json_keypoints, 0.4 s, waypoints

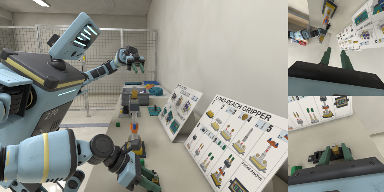R 636 -341 42, 80 13 -59, 15 -99 0, 35. L 532 165 368, 36 -74 -57, 90 44 0, 31. Base. Camera 632 -780 407, -8 98 -20, 100 8 1
{"right": {"points": [539.6, -356.6, 112.1, 631.3, -313.9, 41.7, 639.8, -368.7, 41.5]}, "left": {"points": [489.0, 253.3, 436.7, 555.0, 176.3, 367.6, 508.9, 153.7, 367.8]}, "base": [0.0, 0.0, 0.000]}

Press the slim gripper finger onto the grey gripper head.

{"right": {"points": [540.3, -356.4, 109.6, 632.0, -313.8, 39.3, 640.5, -368.6, 39.1]}, "base": [0.0, -0.1, 0.000]}
